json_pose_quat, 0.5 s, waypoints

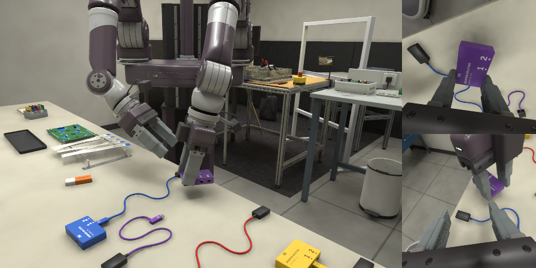R 495 -9 90, 17 74 -66, 97 -24 -2, 67. L 572 46 50, 8 -26 -96, 96 27 0, 44. Camera 1164 95 344, -95 -3 -31, -3 100 1
{"right": {"position": [0.495, -0.009, 0.090], "rotation": [0.262, -0.717, -0.560, -0.322], "gripper": 0.067}, "left": {"position": [0.572, 0.046, 0.050], "rotation": [0.110, 0.600, 0.788, -0.082], "gripper": 0.044}}

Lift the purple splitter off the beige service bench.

{"right": {"position": [0.495, -0.009, 0.089]}, "left": {"position": [0.545, 0.047, 0.027], "rotation": [0.089, 0.776, 0.616, -0.104], "gripper": 0.034}}
